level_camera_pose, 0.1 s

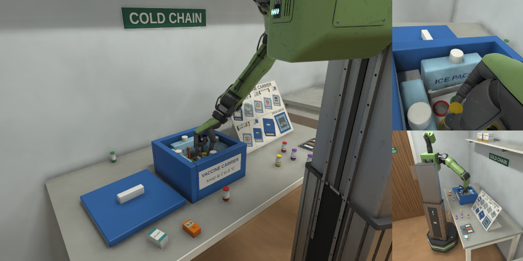R 14 435 813, -2 94 -35, -100 0 8, 7, tips 16 31 124, 16 61 125, 7 44 63, -10 42 56. Base. Camera 548, -1 39 92, 100 4 0
R504609453498594465400500508007t500500500i500500500m500500500r500500500 B500500500

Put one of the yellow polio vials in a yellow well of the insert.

R504611453496594466401500511000t501511497i501489497
